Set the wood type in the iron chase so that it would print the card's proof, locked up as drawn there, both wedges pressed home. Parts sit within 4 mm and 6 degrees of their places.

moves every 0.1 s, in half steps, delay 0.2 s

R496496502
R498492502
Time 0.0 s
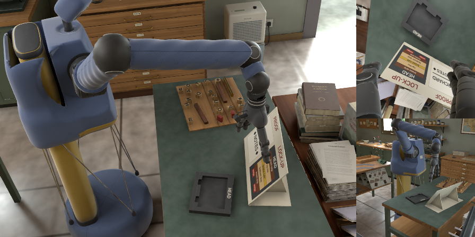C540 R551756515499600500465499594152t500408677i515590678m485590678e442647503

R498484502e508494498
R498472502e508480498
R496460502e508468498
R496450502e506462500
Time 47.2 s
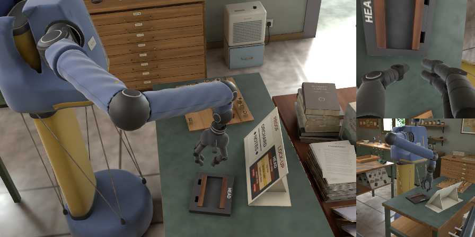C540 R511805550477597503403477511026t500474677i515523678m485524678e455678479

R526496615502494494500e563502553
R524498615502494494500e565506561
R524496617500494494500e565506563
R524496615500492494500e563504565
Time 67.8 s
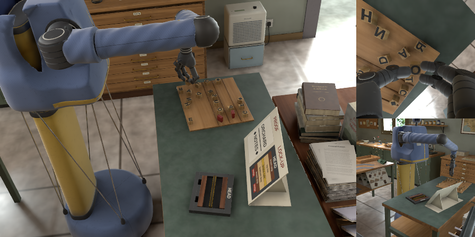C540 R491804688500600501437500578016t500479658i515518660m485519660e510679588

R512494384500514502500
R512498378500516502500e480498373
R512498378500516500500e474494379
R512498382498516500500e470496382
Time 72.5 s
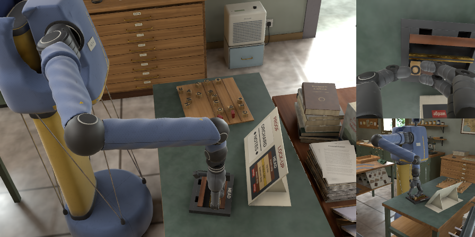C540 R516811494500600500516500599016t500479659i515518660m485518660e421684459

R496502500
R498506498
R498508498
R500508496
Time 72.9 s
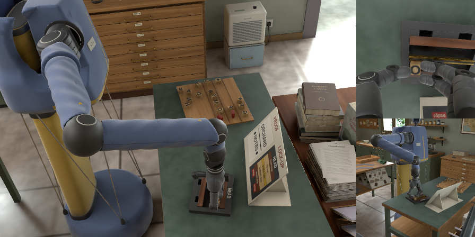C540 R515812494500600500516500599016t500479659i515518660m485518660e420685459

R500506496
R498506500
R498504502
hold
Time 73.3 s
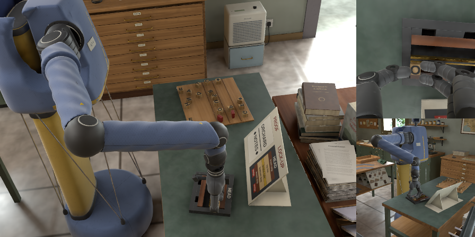C540 R515814493500600500516500599016t500479659i515518660m485518660e421686459

hold
Rt500502499i500498499
Rt500501500i500499500m500499500
Rt500499500i500501500m500501500
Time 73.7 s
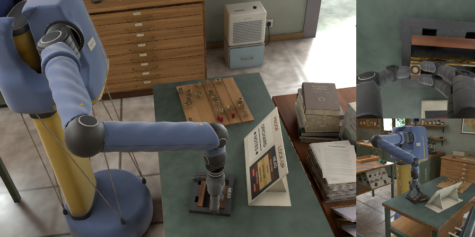C540 R515815493500600500516500599016t500479659i515518660m485518660e421686459

Rt500498500i500503500m500503500
Rt500496500i500504500m500504500
R498498502t500496500i500504501m500504500
Ri500504501
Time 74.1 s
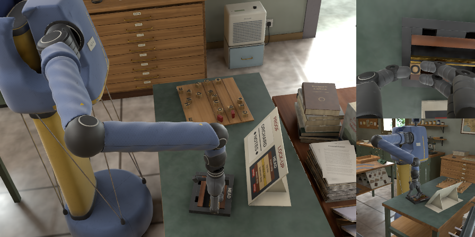C540 R515815493500600500516500599019t500478659i515519659m485520660e421686459

hold
R498496502i500504501
R498486504
R498476508i500503501e500490500
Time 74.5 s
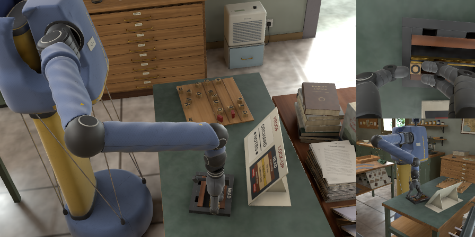C540 R515815493500600500516500599025t500475659i515523659m485523660e421686459

R495466524i500501501
R492462546500498500500i500499500
R484474575500496500500i500499500
R483488599500496500500
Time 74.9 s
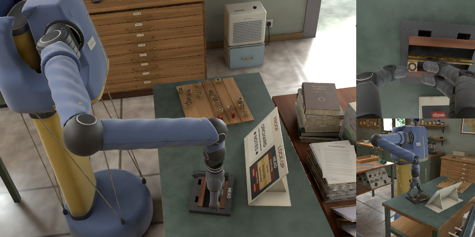C540 R515810497500600500516500599026t500474659i515524660m485523660e420684459

R480498613500494502500t500501499e543496518
R478498621500494502500e551490523
R478496625500494500500e553492525
R478496623502494500500e555494527
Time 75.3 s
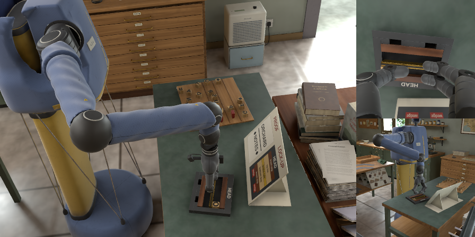C540 R510808523500600499512501599025t500475658i515524660m485523660e428682462

R478496623502494500500
R476498623502494500500
R476498625502494500500e572498544
R478496625502494502500e576494548
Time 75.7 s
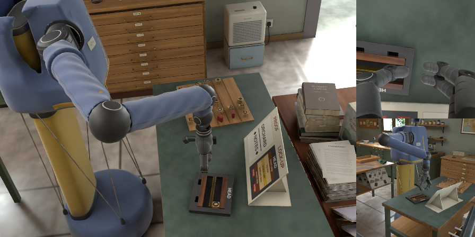C540 R505809549501600500507500600025t500475658i515524660m485523660e442681469

R478496623502494502500e576498552
R478498623500494500500e579504560
R478496623500494500500e581504566
R478498623502494500500e580506574
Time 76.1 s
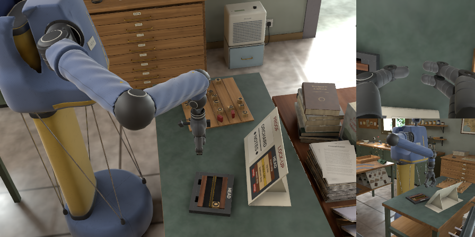C540 R501808572500600499503501600025t500475658i515524660m485523660e460680482

R478496625502494500500e580504580
R478498623502494500500e578504584
R478498623502494500500e576508592
R478496623502494500500e571510596
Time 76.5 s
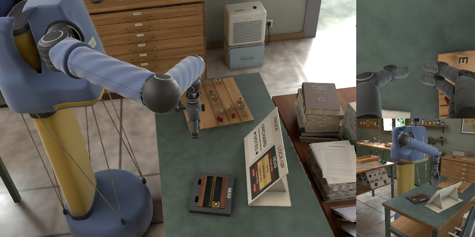C540 R496808601500600500499500600025t500475658i515524660m485523660e478680501

R476498621500494500500e569510602
R476496623500494500500e567508609
R478498623502494500500e559506611
R478498623502494500500
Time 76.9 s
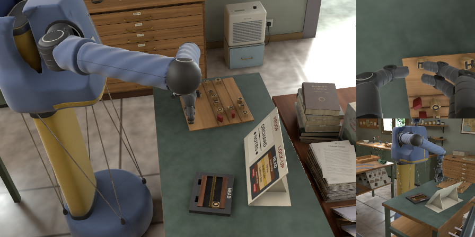C540 R491808623500600499495501600025t500475658i515524660m485523660e494681525

R478498621502494500500
R478498623502494500500
R478498623500494500500e536508618
R478498621500494500500e528506624
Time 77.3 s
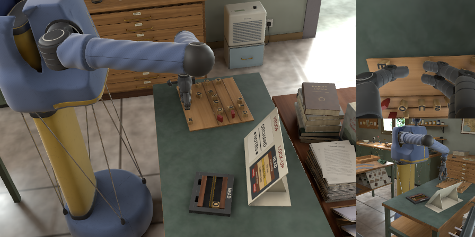C540 R487808650500600500490500600025t500475658i515524660m485523660e505683551

R478496621500494500500e522510619
R478498617502494500500e514506615
R481498599502496498500e509474603
R484506575502496498500e502474586
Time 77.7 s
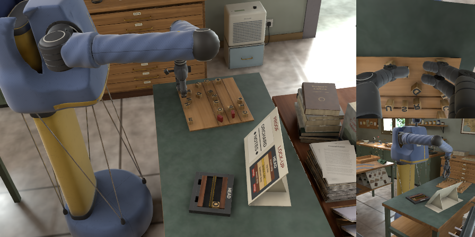C540 R481809678499600500486500599025t500475658i515524660m485523660e509683578

R492506546e500488550
R493514520
R500506506
hold
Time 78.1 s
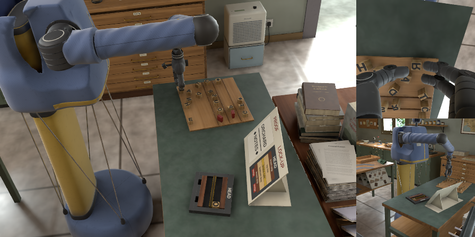C540 R480811686500600500485500599025t500475658i515524660m485523660e510680592

R498498502
hold
hold
hold
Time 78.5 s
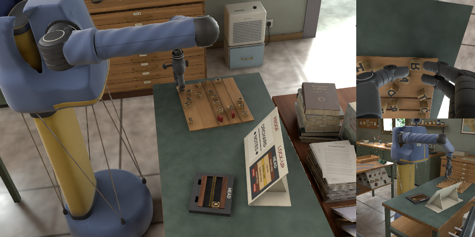C540 R480811686500600501485500599025t500475658i515524660m485523660e510681592

hold
R498500500
hold
hold
hold
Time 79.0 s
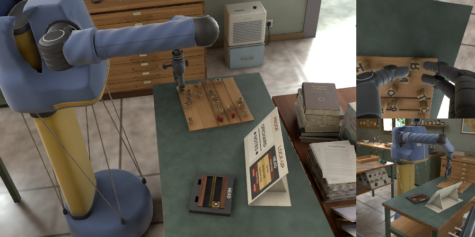C540 R480811686500600501485499599025t500475658i515524660m485523660e510681591

R498506502498498500500
R498512502
R498516502
R498516502
R498512502
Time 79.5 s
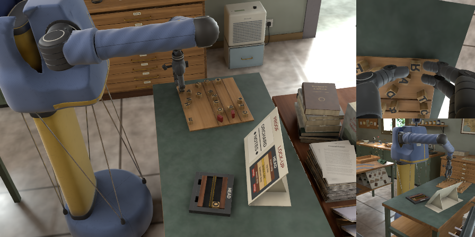C540 R480813686500600500484500599025t500475658i515524660m485523660e510683592

R498506502
hold
hold
hold
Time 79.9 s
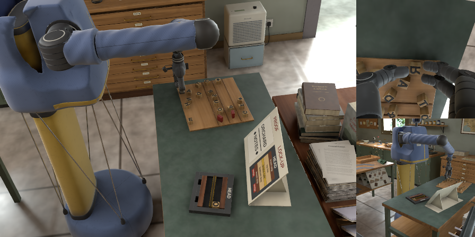C540 R480816686500600500484500599025t500475658i515524660m485523660e510684593

Rt500505500i500495500m500495500
hold
Ri500495500m500495500
Rt500498500i500495500m500501500
Rt500500499i500499499m500499499
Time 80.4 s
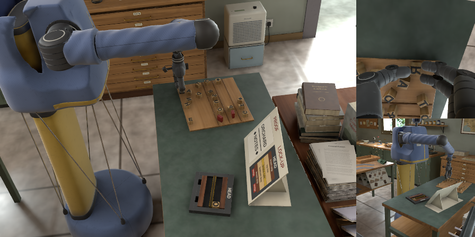C540 R480815686500600500484500599019t500478659i515520660m485520660e510684593

Rt500502499i500498499m500498499
R498494502t500503499
R498484502
R498468500500498500500
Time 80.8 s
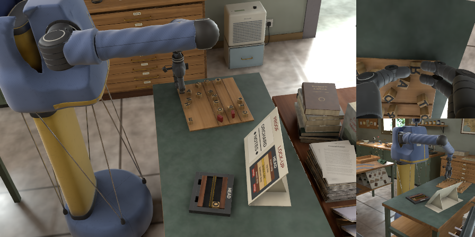C540 R480815686500600500484500599018t500478658i515519660m485519660e510684593

R498450496m500498499e499464482
R501446482500496500500e497458470
R506458462500492500500e496464450
R511476436500488502500e494476426
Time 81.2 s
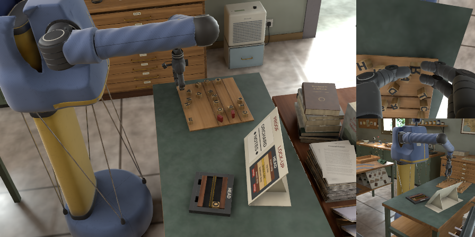C540 R480806683500600500481500598018t500478658i515519660m485519660e509677589

R516488413500484502500
R517496395500480500500
R519498389498478500500i500498499m500497499
R518498387498478500500t500503499e474484385
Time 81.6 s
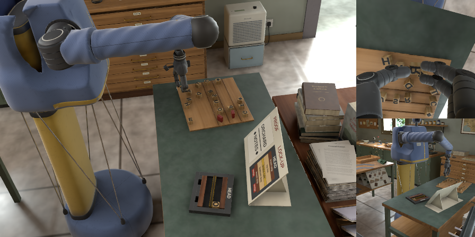C540 R484804663500600501469499595018t500478658i515519660m485519660e508673570

R517496389498478500500e468484382
R520498387498478500500e462488380
R522498387498478500500i500497499e456490378
R520498385498478500500e450492379
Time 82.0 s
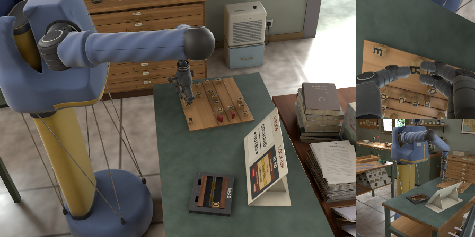C540 R489803639500600501453500588018t500478659i515519660m485519660e501670545

R518498387498478500500e446494385
R520496387498480500500e439492389
R520498387498480500500e433494389
R520498387498478500500e431500396
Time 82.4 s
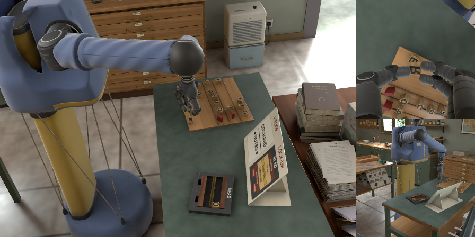C540 R494803617500600501442499581018t500478659i515519660m485519660e490668521

R520496387498478500500e427498400
R519496389498478500500e425498406
R520498387498478500500e422502412
R520498387498478498500e418502414
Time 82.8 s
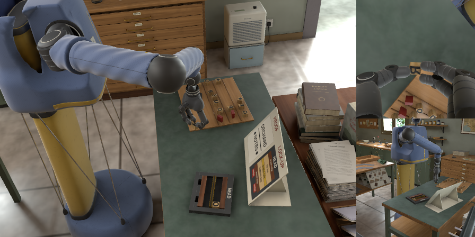C540 R498803592500600501429499570018t500478659i515519660m485519660e475667499

R520498385498478498500e420504424
R519496389498478500500e420516426
R520496387498478500500e414538424
R520498385498478500500e417534434
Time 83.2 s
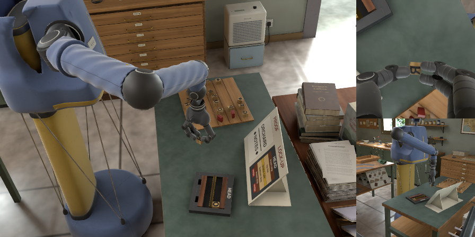C540 R504803565500600501417499556018t500478659i515519660m485519660e458668482

R520498385498478500500e425518446
R520496387498478498500e434510459
R519496389498480498500
R520498387498478500500
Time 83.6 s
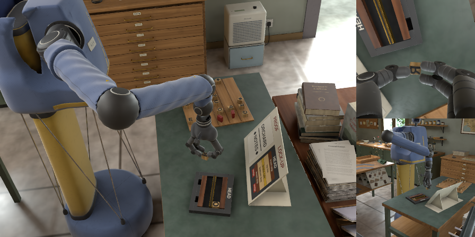C540 R508803543500600501410499544018t500478659i515519660m485519660e441673470

R520496385498478500500
R519496389498478498500e451506476
R519498389496480498500e457518478
R517506405496482498500e467528482
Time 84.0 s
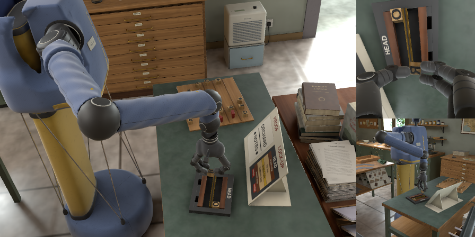C540 R514803515500600501404500526018t500478659i515519660m485519660e429675463

R512518424498486500500
R509522448498490500500
R503516474498494500500
R500508492
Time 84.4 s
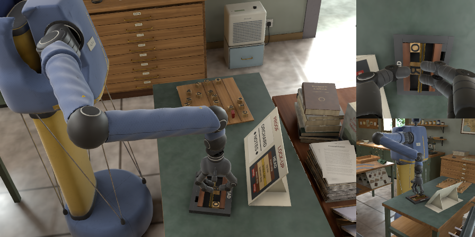C540 R517808500500600501401500517018t500478659i515519660m485519660e424679461

hold
R498498504498500498500
hold
hold
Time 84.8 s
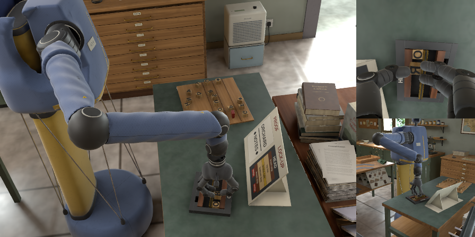C540 R517809500500600500401500517018t500478659i515519660m485519660e424680461

R498504502
R496510502
R496510500
R496506500
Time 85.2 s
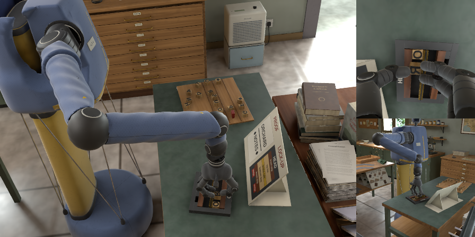C540 R517810500500600500401500517018t500478659i515519660m485519660e424681461

R494502502
R490500504
R492500502
R496502500
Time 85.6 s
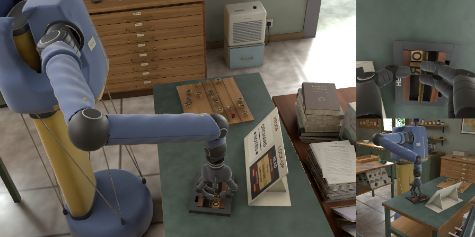C540 R516812500500600500401501517018t500478659i515519660m485519660e424681460

R498506498
R498508498
R498508496e498520498
R500506496e498522498
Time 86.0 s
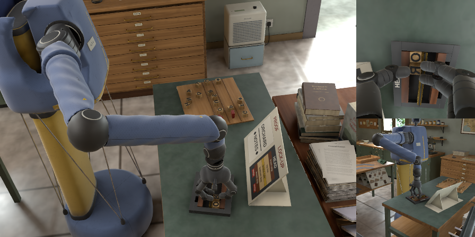C540 R516813499500600500401500517018t500478659i515519660m485519660e424682460

R498504498
R500500502
R498500502
hold
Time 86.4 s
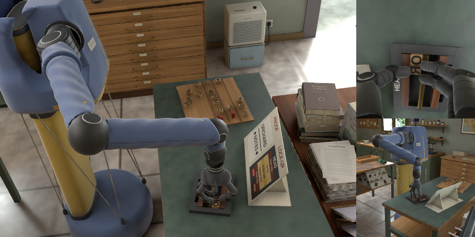C540 R516815498500600500401500517018t500478659i515519660m485519660e424684460

hold
Rt500502499i500499500m500499500
Rt500500499i500500501m500500501
Rt500498500i500502500m500502500
Rt500497500i500503500m500503500
Rt500497500i500504500m500504500
hold
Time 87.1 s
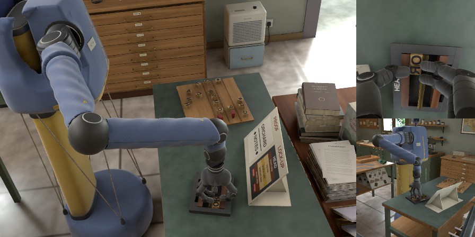C540 R516815498500600500401500517020t500476659i515519660m485519659e424685460

Ri500504501m500503501
Rm500503501
R498492504i500503501m500503501
R498482504
R497472514
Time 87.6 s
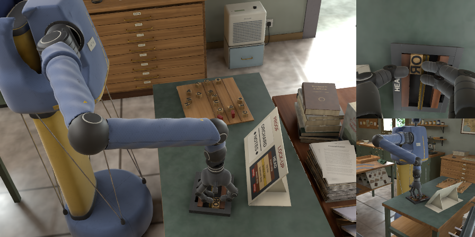C540 R516815498500600500401500517025t500474659i515522660m485522660e424684460

R496464532500504500500
R499468556500510500500t500501500m500499500
R502482582500514500500i500499500
R501494604500516500500e551494523
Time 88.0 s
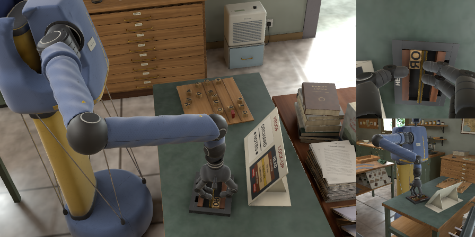C540 R516809504501600500402501520027t500474659i515524660m485524660e424683460

R500498616500516500500e559494527
R498496620502518500500e561496531
R498496622502518500500e564500535
R500494622502518500500e568500539
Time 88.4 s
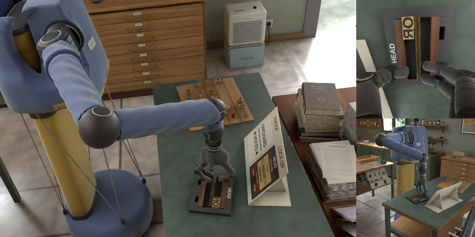C540 R516809524501600499405501530025t500475659i515523660m485523660e436681466

R500496622502518500500e574502546
R500498622500518500500e576500548
R498498620500518500500e577506556
R500496622502518500500e575508560
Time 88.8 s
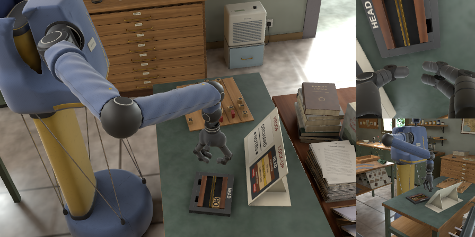C540 R516809553501600499411501545025t500475659i515523660m485523660e452681476

R498498622502520500500e575508564
R500496622502520500500e575506568
R500498622502518500500e574506574
R500498622502518500500
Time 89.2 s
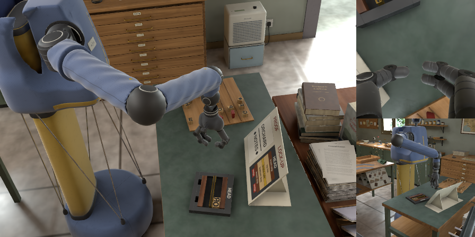C540 R516809579501600499418501557025t500475659i515523660m485523660e469681491

R500496620502518500500
R500498620500518500500
R500496622500518500500e566508591
R498496622502518500500e559508593
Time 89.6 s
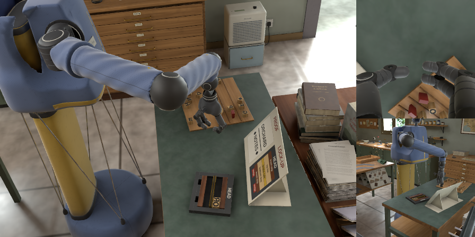C540 R516809601500600500425500567025t500475659i515523660m485523660e485683509

R498496624502520500500e555510595
R500498622500520500500e555502605
R500498624500518500500e552480617
R500496622502518498500e543480610
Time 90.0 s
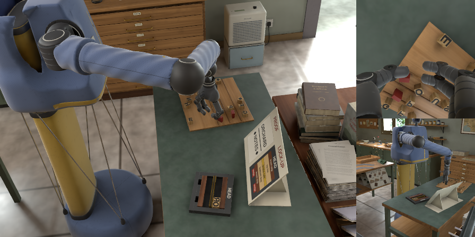C540 R515809630500600500437500578025t500475659i515523660m485523660e497684532

R498498620502518498500e535502604
R498496620500518500500e533516606
R500496620500518500500e529520608
R500498624502518500500e523520607
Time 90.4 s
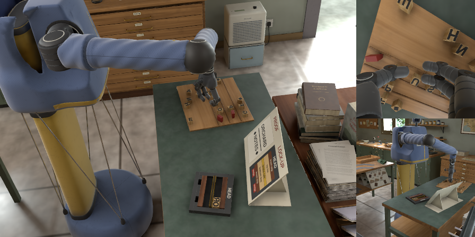C540 R515809653500600500447500585025t500475659i515523660m485523660e506682556

R498502622502518500500e516486617
R498496618500518498500e512476621
R500494616500518498500e506494614
R499500604502516498500
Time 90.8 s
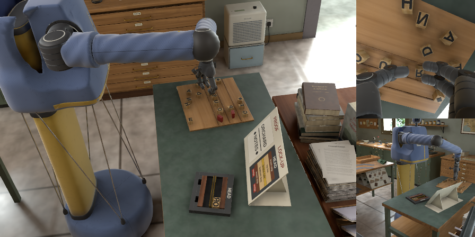C540 R515809682500600499460500592025t500475659i515523660m485523660e510680583

R498504584502514498500
R499506558
R498512532500504500500
R499508514
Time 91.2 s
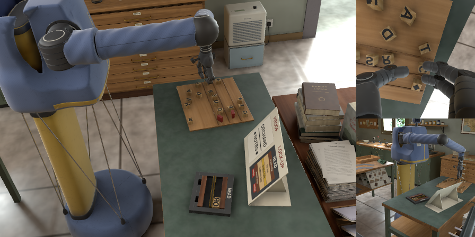C540 R515810700500600500470500595025t500475659i515523660m485523660e510684599

hold
hold
hold
R498506502502502498500
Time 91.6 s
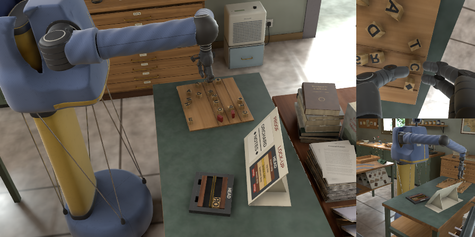C540 R515811701500600500470500596025t500475659i515523660m485523660e509685601

R500514502
R500518500
R498516502
R498512502
